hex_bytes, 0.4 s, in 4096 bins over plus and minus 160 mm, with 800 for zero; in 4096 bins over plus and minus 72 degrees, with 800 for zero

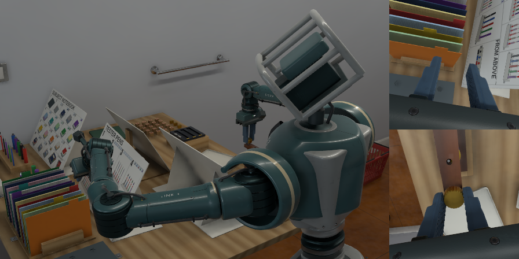R 216 805 1837, 0 100 -1, -76 -1 -65, 25. L -338 704 1333, -37 70 61, 85 -1 52, 35. Base. Camera 994, 0 38 92, 100 1 0

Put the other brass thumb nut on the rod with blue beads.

7FE7F6859800800800FFF800800800800800800AF4800800800
